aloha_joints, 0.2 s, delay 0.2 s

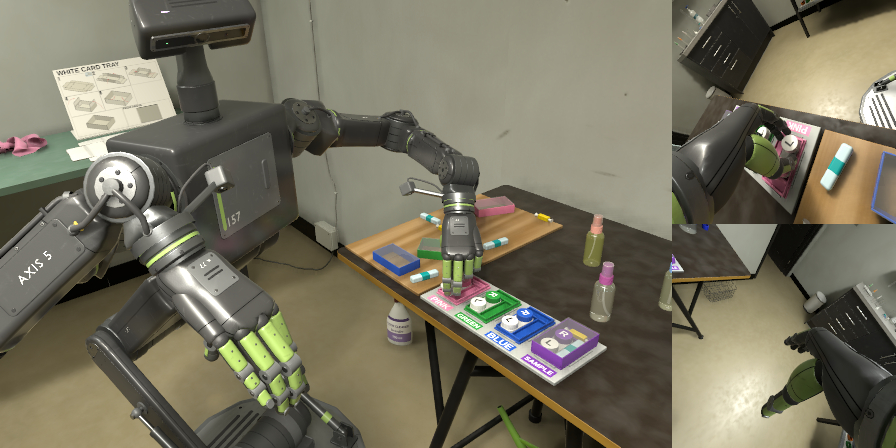R joints 46 75 -12 131 77 -98 43, 381 -328 249, 0 0 -100, 100 0 0, 96, tips 15 -12 123, 21 106 124, 4 106 125, -13 107 122, -28 104 102. L joints 44 69 -54 117 89 -56 -28, 392 221 35, -1 0 -100, -40 92 1, 32, tips 15 -24 124, 24 -71 126, 6 -70 125, -10 -41 62, -21 -39 56. Torso joints 301. Base. Camera 709 -628 620, -51 74 -44, 84 53 -8
[0.766, 1.203, -0.946, 2.045, 1.560, -0.984, -0.488, 0.33, 0.015, -0.024, 0.124, 0.024, -0.071, 0.126, 0.006, -0.070, 0.125, -0.010, -0.041, 0.062, -0.021, -0.039, 0.056, 0.810, 1.307, -0.205, 2.279, 1.351, -1.714, 0.742, 1.00, 0.015, -0.012, 0.123, 0.021, 0.106, 0.124, 0.004, 0.106, 0.125, -0.013, 0.107, 0.122, -0.028, 0.104, 0.102, 0.301, 0.000, 0.000, 0.000]

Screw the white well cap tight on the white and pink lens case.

[0.510, 1.167, -0.734, 2.300, 0.863, -1.109, 0.556, 0.33, 0.015, -0.023, 0.124, 0.024, -0.072, 0.126, 0.006, -0.070, 0.125, -0.010, -0.040, 0.066, -0.022, -0.039, 0.058, 0.816, 1.304, -0.206, 2.277, 1.352, -1.718, 0.741, 1.00, 0.015, -0.012, 0.123, 0.021, 0.106, 0.124, 0.004, 0.106, 0.125, -0.013, 0.107, 0.122, -0.028, 0.104, 0.102, 0.300, 0.000, 0.000, 0.000]
